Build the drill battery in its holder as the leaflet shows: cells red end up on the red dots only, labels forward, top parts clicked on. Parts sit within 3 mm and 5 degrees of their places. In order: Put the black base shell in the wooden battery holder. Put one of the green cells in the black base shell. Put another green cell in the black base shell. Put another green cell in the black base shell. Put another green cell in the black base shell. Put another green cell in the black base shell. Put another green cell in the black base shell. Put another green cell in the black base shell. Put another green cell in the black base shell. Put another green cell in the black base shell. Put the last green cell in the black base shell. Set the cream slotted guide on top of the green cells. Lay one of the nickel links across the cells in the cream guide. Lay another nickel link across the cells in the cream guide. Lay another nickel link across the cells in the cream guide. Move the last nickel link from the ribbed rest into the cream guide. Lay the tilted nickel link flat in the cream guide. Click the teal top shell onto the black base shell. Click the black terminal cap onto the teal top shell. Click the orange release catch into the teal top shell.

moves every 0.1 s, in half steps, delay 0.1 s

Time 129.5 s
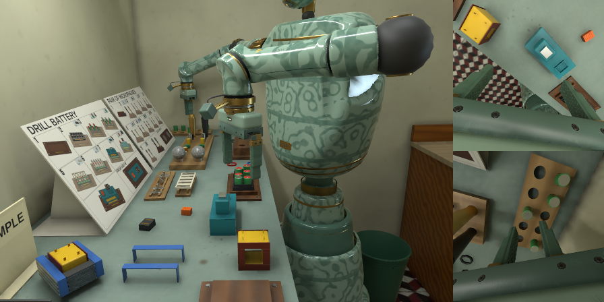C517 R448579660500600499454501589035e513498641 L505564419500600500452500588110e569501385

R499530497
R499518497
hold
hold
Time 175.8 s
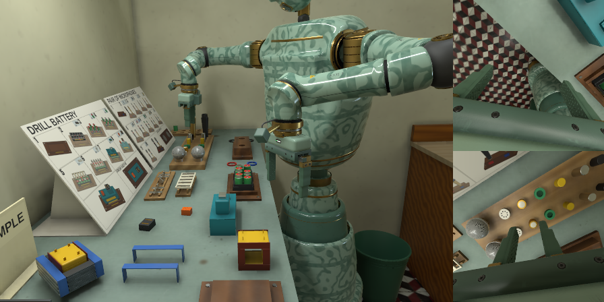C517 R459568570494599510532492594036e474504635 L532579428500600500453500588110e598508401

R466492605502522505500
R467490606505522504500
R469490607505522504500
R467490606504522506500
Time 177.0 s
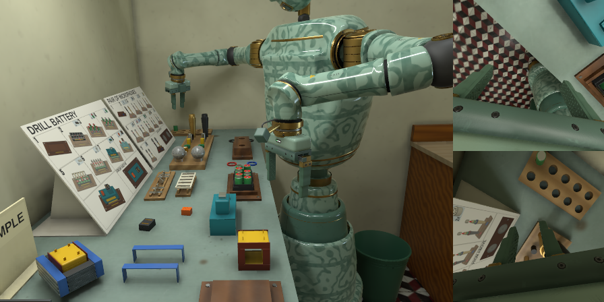C517 R437562639490598517575496566036e508505660 L532579428500600500453500588110e598508402

R466494604504522506500
R466508595501520507500
R468528582501518507500
R476554555502514505500
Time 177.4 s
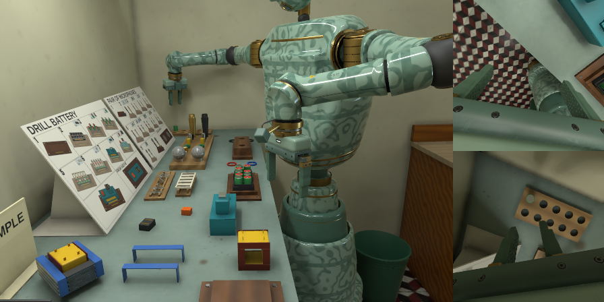C517 R430562662489597520585499552036e508504659 L532579428500600500453500588110e598508401

R488578525503506504500e482510491 Le500500500
R496580509e484510492
R498562508e488504492
R500542509e490504493
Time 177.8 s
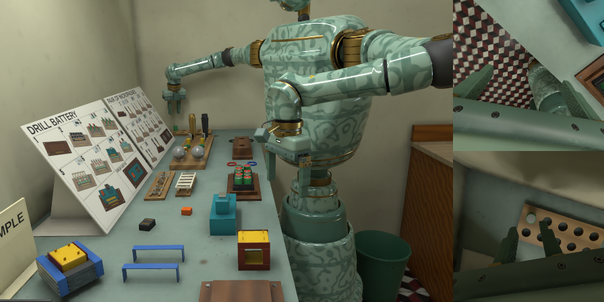C517 R427577670489597521589500547036e503506658 L532579428500600500453500588110e598508401

R500524504
R500512500
hold
R502500501
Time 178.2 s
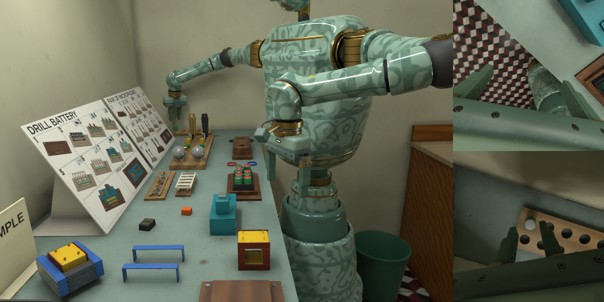C517 R427583671488597521588501547036e502506657 L532579428500600500453500588110e598508401

hold
hold
R503516499
R504532497
R503532499
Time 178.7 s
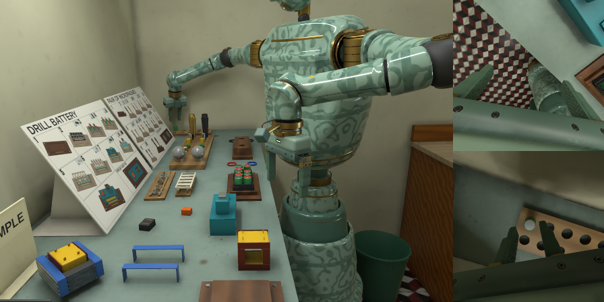C517 R427585671488597521588501547036e501506657 L532579428500600500453500588110e598508401

R502526501
R499518502501500498500
R499510502
R499504502
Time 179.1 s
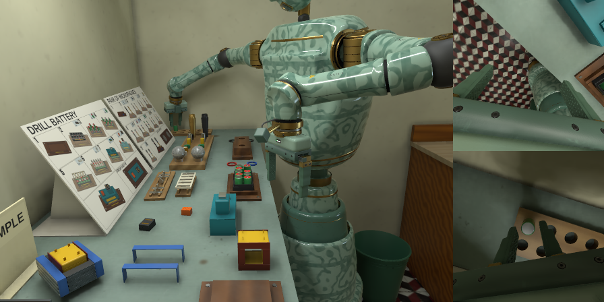C517 R427591671489597522588500547036e499507655 L532579428500600500453500588110e598508401

hold
hold
R501500498499500502465
hold
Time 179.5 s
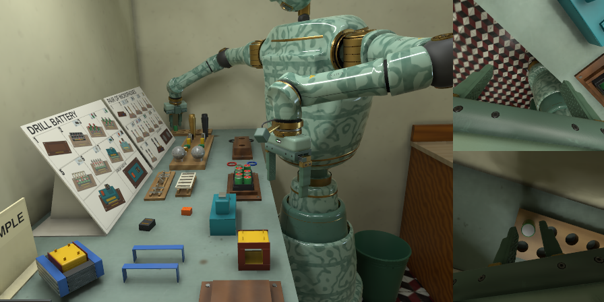C517 R427592671489597522588500547036e498507655 L532579428500600500453500588110e598508401

R502498501
hold
R500496500
R500478500
R501456498
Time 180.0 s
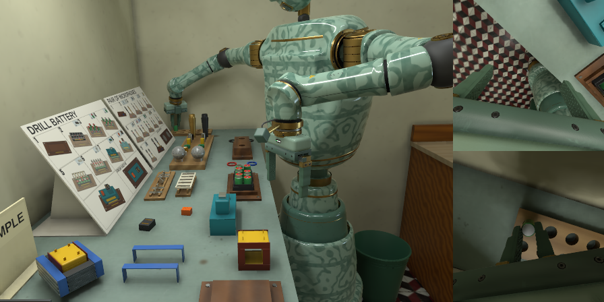C517 R427591671488597522588500547021e499507655 L532579428500600500453500588110e598508401

R502432490
R500414480
R507404486500494496500
R516404490498486495500e525502512
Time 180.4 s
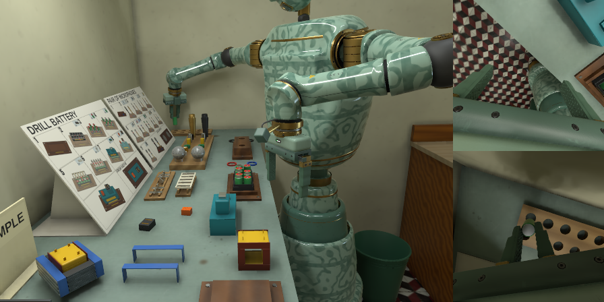C517 R427575668488597521588500547021e505505658 L532579428500600500452500588110e598508401

R527414475499478493500
R534426452499470493500
R534448432498464490500
R533468421496464489500
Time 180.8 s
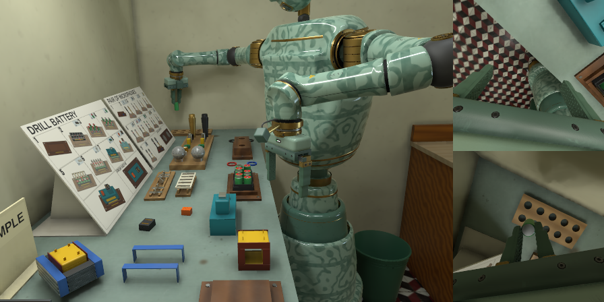C517 R433557661488598518577497563021e512505661 L532579428500600500453500588110e598508401

R529488410496464489500e504502502
R527500400495464491500e496502498
R521506390494464493500e483498494
R515508388497462492500e469500492
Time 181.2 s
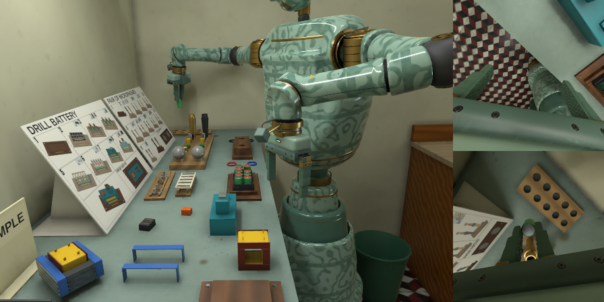C517 R439554643490598514560495580021e512505661 L532579428500600500453500588110e598508401

R519508390497462492500
R527508396494464493500
R536508400494464495500
R539508403495462496500
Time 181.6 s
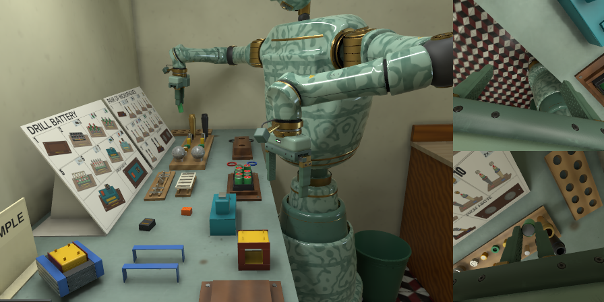C517 R443556620491599509535494593021e505504659 L532579428500600500453500588110e598508402

R537508403495462496500
R533508398494464495500
R529508396495464496500
R527508396495464496500
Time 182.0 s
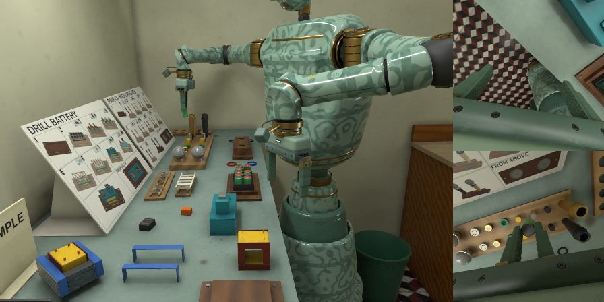C517 R452558595492600503504497600021e494503653 L532579428500600499453500588110e598508402

R529506396495464497500
R531506397494462499500
R534508399494462499500
R538508401495464497500e438496440
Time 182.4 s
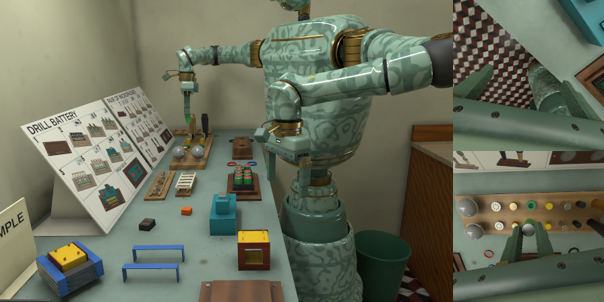C517 R457559575493600499479499598021e483503645 L532579428500600499453500588110e598508402

R540508402495464497500
R543506405494462499500
R546506407493462501500
R550508409493464501500
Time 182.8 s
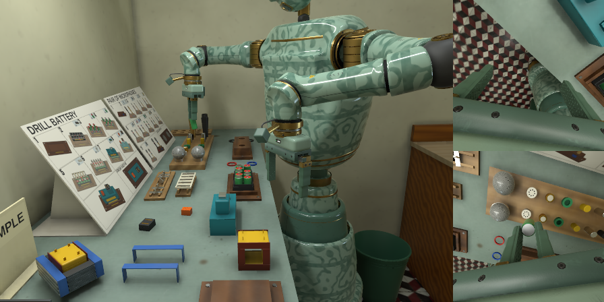C517 R465561554495600494453502588021e470503629 L532579428500600500452500588110e598508401

R553510410493464501500
R556508409493464501500
R559508413495464502500
R563510415495464502500
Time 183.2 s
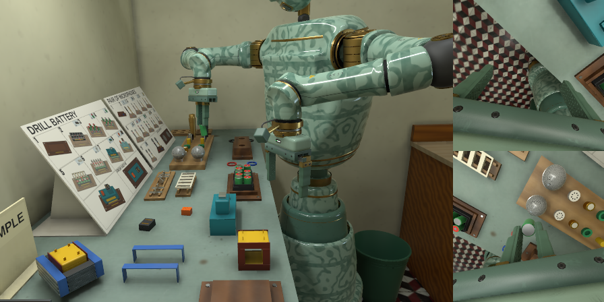C517 R477563534496599489430505572021e460505610 L532579428500600499452500588110e598508401

R566510416492464503500
R568508417492464503500
R568508417494464504500
R568510417494462504500
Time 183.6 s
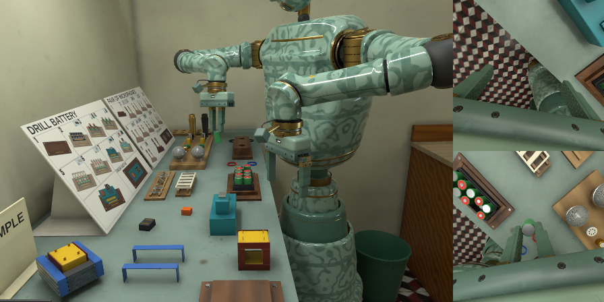C517 R491565516497599484413505550021e456508587 L532579428500600499453500588110e598508401

R568510417493462506500
R567510419493464506500e523528405
R561514427493466506500
R551520438493468506500
